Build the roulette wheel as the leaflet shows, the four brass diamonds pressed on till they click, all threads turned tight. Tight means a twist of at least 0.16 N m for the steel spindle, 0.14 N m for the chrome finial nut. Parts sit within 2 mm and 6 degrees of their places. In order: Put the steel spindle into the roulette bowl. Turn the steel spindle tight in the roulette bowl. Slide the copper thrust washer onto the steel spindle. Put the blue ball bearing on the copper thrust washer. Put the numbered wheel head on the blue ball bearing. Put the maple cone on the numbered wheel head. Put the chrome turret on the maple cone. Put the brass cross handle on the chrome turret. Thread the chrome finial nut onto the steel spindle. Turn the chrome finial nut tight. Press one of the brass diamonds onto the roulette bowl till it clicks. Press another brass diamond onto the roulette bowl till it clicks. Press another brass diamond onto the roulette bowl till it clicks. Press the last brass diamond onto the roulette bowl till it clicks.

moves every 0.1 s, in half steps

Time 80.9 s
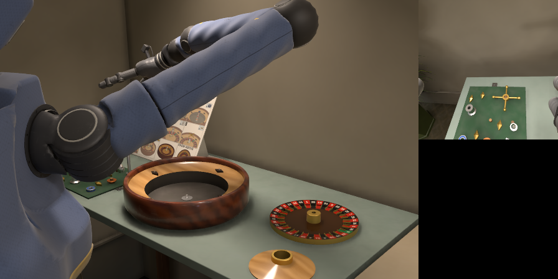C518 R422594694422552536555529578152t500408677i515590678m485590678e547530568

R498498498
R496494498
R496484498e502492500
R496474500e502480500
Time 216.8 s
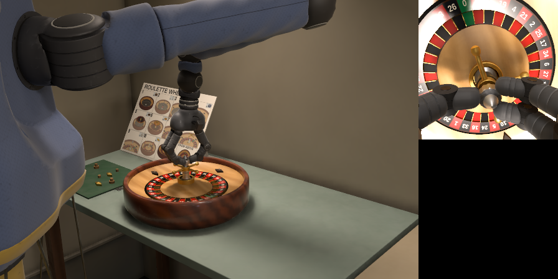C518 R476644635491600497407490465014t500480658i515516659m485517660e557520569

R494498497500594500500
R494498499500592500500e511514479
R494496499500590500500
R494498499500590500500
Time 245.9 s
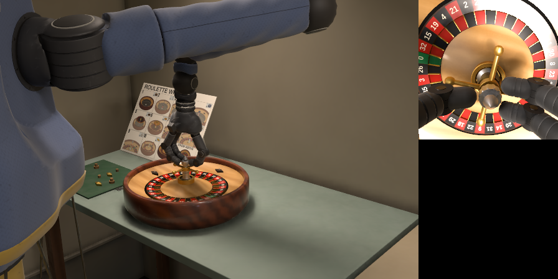C518 R477644635497600502413496550025t500476659i515523660m485523660e557521569

R498498500500408500500e498494504
R498498500500408500500
R498496502500406500500e495492507
R498496500500406500500
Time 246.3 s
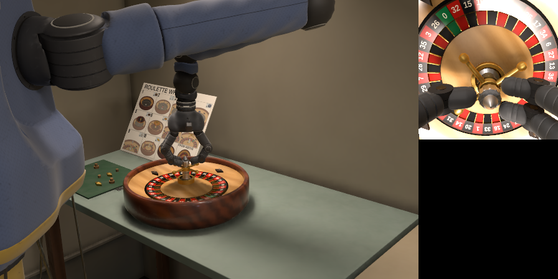C518 R477644635496600499402496481025t500476659i515523660m485523660e556519571

R496496500500406500500e495490509
R496498500500406500500
R496498500500406500500e495488509
R496498500500404500500
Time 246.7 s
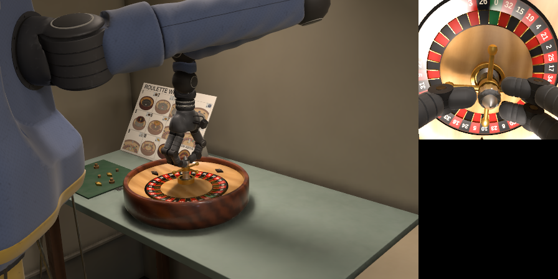C518 R477644635497600497439496421025t500476659i515523660m485523660e554517574

R496496500502402500500e491488511
R496496500502402500500
R496496498500402500500
R496498498500402500500e493490509
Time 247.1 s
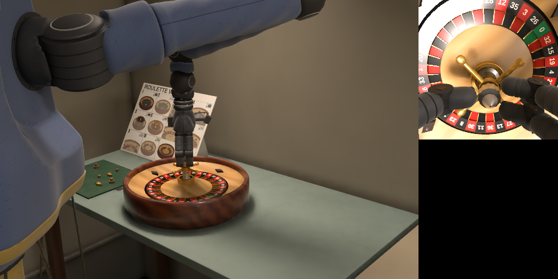C518 R476644635500600496510496401025t500476659i515523660m485523660e552514577

R496498498500404500500
R496496498500404500500
R496496498500402500500e496490503
R496496498502404500500
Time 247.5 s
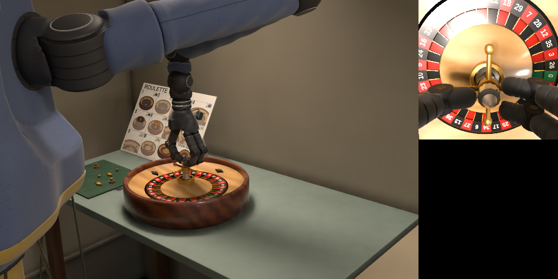C518 R476644635502600497575496434025t500476659i515523660m485523660e551511579

R496496498502406500500e498490498
R498498498500406500500
R498498498500406500500
R497498496500410500500e503496492
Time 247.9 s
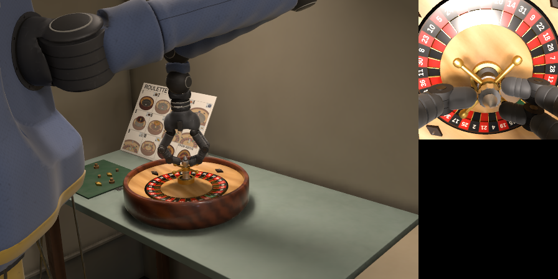C518 R476644635503600500600497491025t500476659i515523660m485523660e550509579

R496496498500442500500
hold
hold
hold
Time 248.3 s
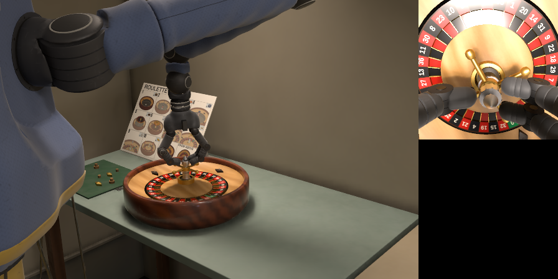C518 R476644635503600501597497526025t500476659i515523660m485523660e550508579

Rt500505500i500495500m500495500
hold
R498498498i500495500m500495500
Rt500498500i500495500m500495500
Rt500500499i500499499m500499499
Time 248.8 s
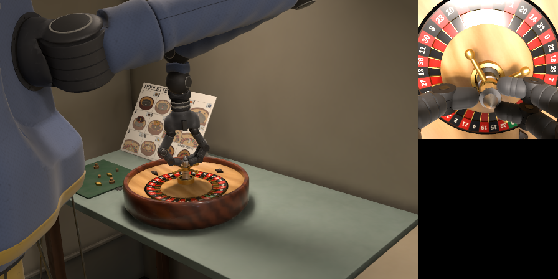C518 R476644635503600501597497525018t500478659i515518661m485518660e550508579

Rt500506496i500496497m500496497
Rt500511494i500493496m500493496
Rt500512494i500492496m500492496
R498496498500518500500i500491497m500492497
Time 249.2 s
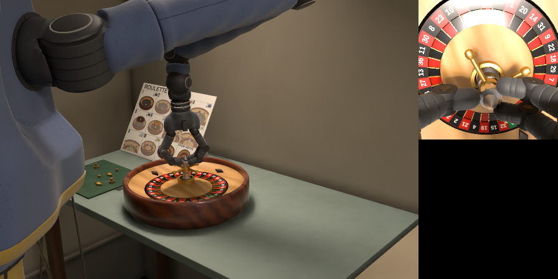C518 R476644635503600501597497523015t500480658i515517659m485517659e550508579

R498496498500554500500t500511495i500491496
R498496498500582500500i500491496m500491496e504508497
R498496500502594500500
R498496500502596500500
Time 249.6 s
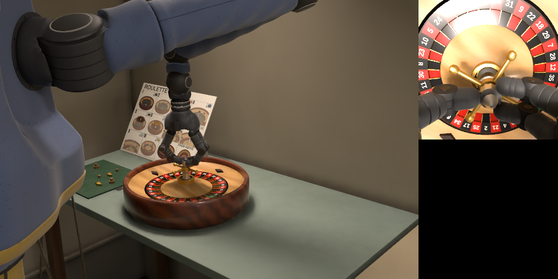C518 R476644635503600499593497463014t500480658i515517660m485517659e550509579

R500496498500596500500e507512493
R500496498500596500500
R500496498500598500500
R500496498500598500500e509518489
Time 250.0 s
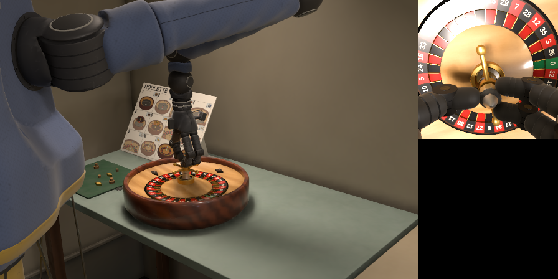C518 R476644635502600497551497414014t500480658i515517660m485517660e552513578

R500496498500598500500
R500496496502598500500e510514483
R500496496502598500500
R500498496500596500500e512514481
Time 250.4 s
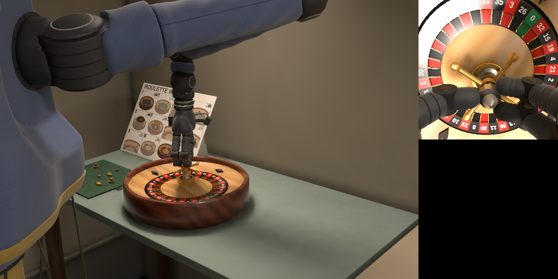C518 R476644635499600497470497405014t500480658i515517660m485517660e554515575

R500498496500594500500
R499496496500592498500
R499498496502592500500e510514483
R499498494502594500500
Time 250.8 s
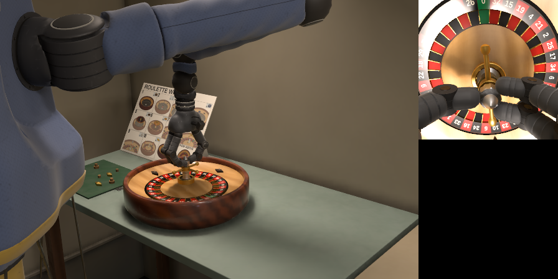C518 R477644635497600499415497448014t500480658i515517660m485517660e555518573

R499498494500594500500
R499498494500594500500e505512489
R499498494500594498500
R499498494500594498500
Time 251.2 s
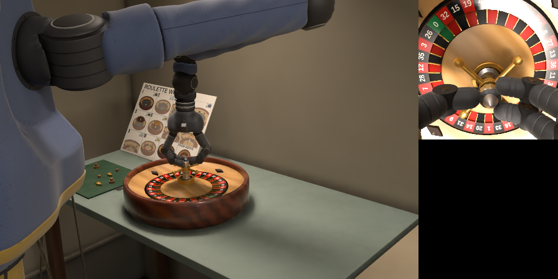C518 R477644635497600501402497517014t500480658i515517660m485517660e557520571

R497498496502592500500e508514487
R497498496502590500500
R497498496500566500500
R497498496500528500500
